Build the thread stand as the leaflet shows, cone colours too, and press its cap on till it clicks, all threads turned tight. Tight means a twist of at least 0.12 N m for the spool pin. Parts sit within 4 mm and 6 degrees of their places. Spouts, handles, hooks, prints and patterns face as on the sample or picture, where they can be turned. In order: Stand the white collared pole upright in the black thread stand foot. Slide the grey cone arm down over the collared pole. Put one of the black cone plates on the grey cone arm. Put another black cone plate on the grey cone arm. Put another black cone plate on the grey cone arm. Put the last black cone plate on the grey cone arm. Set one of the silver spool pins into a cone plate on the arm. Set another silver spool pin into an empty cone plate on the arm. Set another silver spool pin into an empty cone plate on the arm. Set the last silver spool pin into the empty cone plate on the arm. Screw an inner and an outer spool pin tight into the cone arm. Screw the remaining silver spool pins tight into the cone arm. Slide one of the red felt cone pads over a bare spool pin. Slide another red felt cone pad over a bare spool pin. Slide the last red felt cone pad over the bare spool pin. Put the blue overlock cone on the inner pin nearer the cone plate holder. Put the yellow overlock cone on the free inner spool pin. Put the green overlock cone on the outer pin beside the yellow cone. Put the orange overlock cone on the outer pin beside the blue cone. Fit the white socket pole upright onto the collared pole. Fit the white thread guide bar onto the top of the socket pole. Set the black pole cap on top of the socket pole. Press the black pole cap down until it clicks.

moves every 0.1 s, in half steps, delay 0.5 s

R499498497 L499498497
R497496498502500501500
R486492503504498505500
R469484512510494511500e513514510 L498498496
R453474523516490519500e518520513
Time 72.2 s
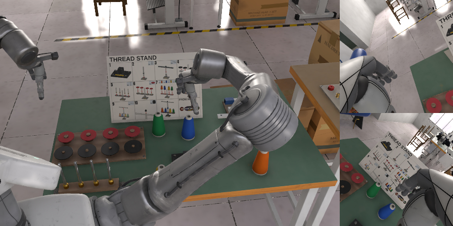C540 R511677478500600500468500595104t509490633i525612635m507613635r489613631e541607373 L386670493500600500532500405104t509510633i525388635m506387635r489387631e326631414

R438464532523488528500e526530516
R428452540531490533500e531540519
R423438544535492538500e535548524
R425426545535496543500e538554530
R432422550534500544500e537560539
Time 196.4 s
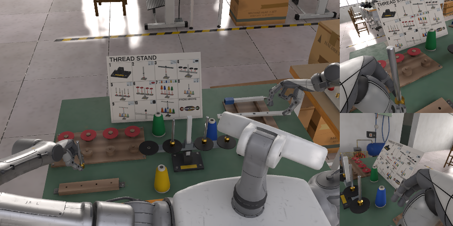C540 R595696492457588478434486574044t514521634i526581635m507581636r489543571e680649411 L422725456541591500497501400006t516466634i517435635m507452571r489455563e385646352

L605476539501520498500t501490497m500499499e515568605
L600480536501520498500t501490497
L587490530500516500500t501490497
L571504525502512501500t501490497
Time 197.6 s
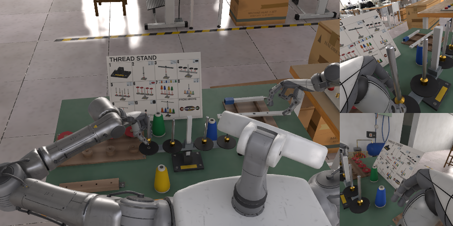C540 R595696492457588478434486574044t514521634i526581635m507581636r489543571e680649411 L476720476537592486462501407006t516465634i518434635m507451568r489454561e389684393

L498498496
L498500496
L499504497
L499510497
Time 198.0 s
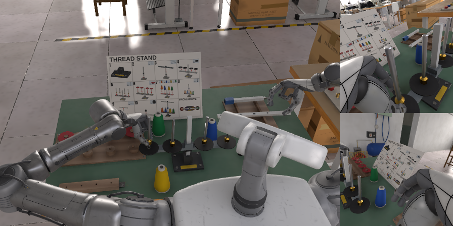C540 R595696492457588478434486574044t514521634i526581635m507581636r489543571e680649411 L476720476537592486462501407006t516465634i518434635m507451568r489454561e388685393

L499512497
L499510497
L499508497
L498508499
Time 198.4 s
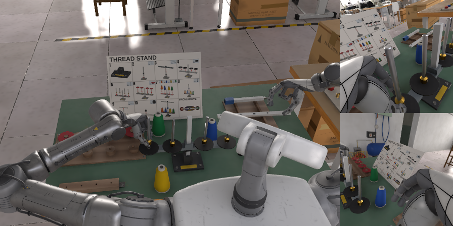C540 R595696492457588478434486574044t514521634i526581635m507581636r489543571e680649411 L475721476537592486462501407006t516465634i518434635m507451568r489454561e388685393

L498504499
hold
L499498497
hold
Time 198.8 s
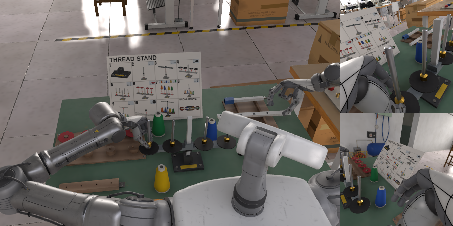C540 R595696492457588478434486574044t514521634i526581635m507581636r489543571e680649411 L475723476537592486462501407006t516465634i518434635m507451568r489454561e388686392

hold
Lt500495499i500506498
Lt500501500i500501500
Li500499500
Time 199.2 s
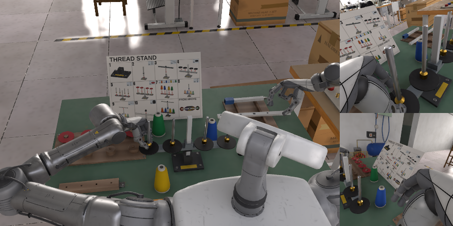C540 R595696492457588478434486574044t514521634i526581635m507581636r489543571e680649411 L475724476537592486462501407007t516466634i517434635m507451568r489454561e388687392

hold
Lt500501500i500499500
Li500499500
L501500498t499505500i500495500m500500501r500500501
Li499495500m500499504r500502505
Li499496500m500501505r500501506
Li499498500m500501505r500501506
L493486500499500502500m500502507r500501505
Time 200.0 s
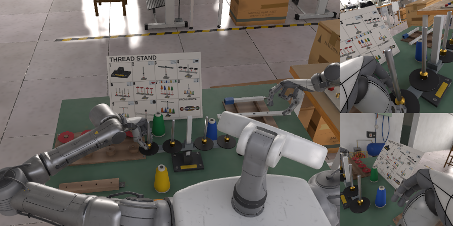C540 R595696492457588478434486574044t514521634i526581635m507581636r489543571e680649411 L475724476537592486462501407009t516467634i517432635m507451568r489454561e388687392

L481464505r500502504
L475440506502490508500m500499503r500501503
L477420502505476519500m500500502
L488408497504464528500m500500502
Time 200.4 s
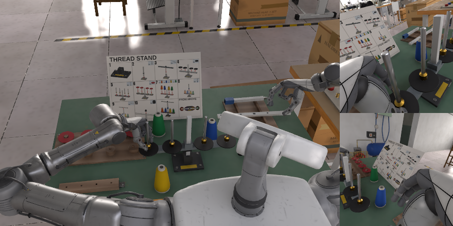C540 R595696492457588478434486574044t514521634i526581635m507581636r489543571e680649411 L475725476537592486462501407016t515472634i517427636m507452572r489455567e388687392

L500406496503456530500
L512412496502454527500m500500502
L521420496501454524500
L528434493500456523500
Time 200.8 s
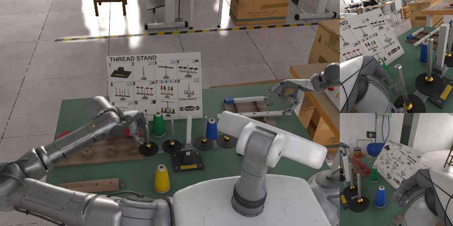C540 R595696492457588478434486574044t514521634i526581635m507581636r489543571e680649411 L471713477532594490470500405016t515472634i516426636m507452578r489457571e388679392

L531452491499462521500
L528470489498470518500
L522482490498478515500e541466551
L516490493498486511500e526466530
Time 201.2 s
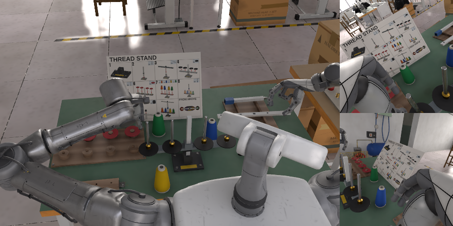C540 R595696492457588478434486574044t514521634i526581635m507581636r489543571e680649411 L472695477514599499504498400016t515472634i516426636m507453580r489456571e393668404

Le513472510
L500498496
hold
hold
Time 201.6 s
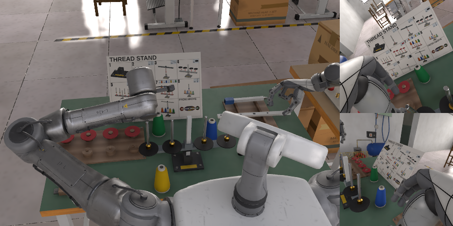C540 R595696492457588478434486574044t514521634i526581635m507581636r489543571e680649411 L477688476502600500527500404016t515472634i516426636m507453580r489456571e402660418

hold
hold
hold
hold
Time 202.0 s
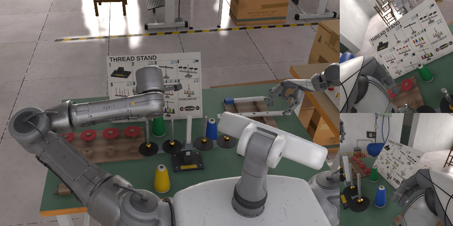C540 R595696492457588478434486574044t514521634i526581635m507581636r489543571e680649411 L478687475499600500530500405016t515472634i516426636m507453580r489456571e404657419

L498500499
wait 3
Lt500502501i500498501m500500501
Lt498509502i501489502m499499512
Lt496522502i503476502m498486536
Lt495531499i506469499m497457549
Lt496528497i506476498m499444540
Li506486497m502451517
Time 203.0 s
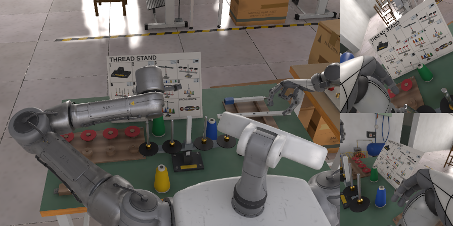C540 R595696492457588478434486574044t514521634i526581635m507581636r489543571e680649411 L478687475500600500530500405017t515472634i516426636m507453580r489456571e404657419

Lm503472502
Li502497499m502488499
hold
R496490500499494497500t500503501i500496500m500496500 L498494496500498500500t501495500i501499499m500506500
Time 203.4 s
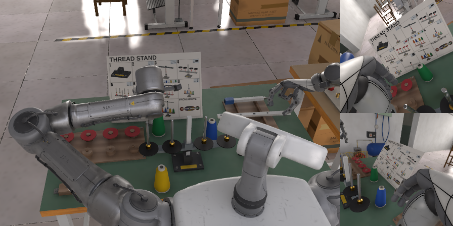C540 R595696492457588478434486574044t514521634i526581635m507581636r489543571e680649411 L478687475500600500530500405083t510503635i522393636m504415633r489456571e404657419

R489478503499484494500t501506501i500493500m500492500 L498486496t501492500i500504499m500511500
R480474509498472492500t501509500i500490500m500490500 L498480499500496500500t502490500i500506499m500513500e503484502
R472480511500460488500t501506500i500495500m500494500 L498476499500494500500t502490500i500507499m500511500e504474500
R467488512502452485500t501505500i500495500m500496500 L499476497500490500500t502490500i500507499m500510500e509466501
